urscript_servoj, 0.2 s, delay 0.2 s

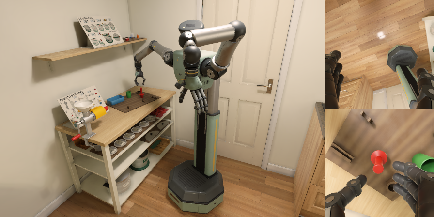R joints 32 110 -94 60 -40 41 94, 63 -854 185, -1 0 -100, 82 -57 -1, 45, tips 0 -32 145, 23 31 146, 0 31 146, -23 31 147. L joints -20 141 17 88 -78 48 -159, 496 458 489, 0 0 -100, 0 -100 0, 126, tips 0 76 145, 23 -74 147, 0 -74 147, -23 -74 147. Torso joints 846. Base. Camera 1099 1109 886, -51 -75 -42, -82 58 -5
servoj([0.5530, 1.9215, -1.6328, 1.0494, -0.7017, 0.7196, 1.6386]) # right
rq_move(163) # right
set_thumb([0.000, -0.032, 0.145]) # right
set_index([0.023, 0.031, 0.146]) # right
set_middle([0.000, 0.031, 0.146]) # right
set_ring([-0.023, 0.031, 0.147]) # right
servoj([-0.3549, 2.4688, 0.2974, 1.5406, -1.3634, 0.8310, -2.7740]) # left
rq_move(0) # left
set_thumb([0.000, 0.076, 0.145]) # left
set_index([0.023, -0.074, 0.147]) # left
set_middle([0.000, -0.074, 0.147]) # left
set_ring([-0.023, -0.074, 0.147]) # left
set_torso([0.846])
set_base([0.000, 0.000, 0.0000])

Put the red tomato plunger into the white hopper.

servoj([0.6134, 1.8608, -1.7316, 1.0122, -0.6395, 0.7069, 1.6701]) # right
set_thumb([0.000, -0.033, 0.145]) # right
set_middle([0.000, 0.031, 0.147]) # right
servoj([-0.3551, 2.4695, 0.2983, 1.5409, -1.3636, 0.8313, -2.7730]) # left
set_base([0.000, 0.000, -0.0003])
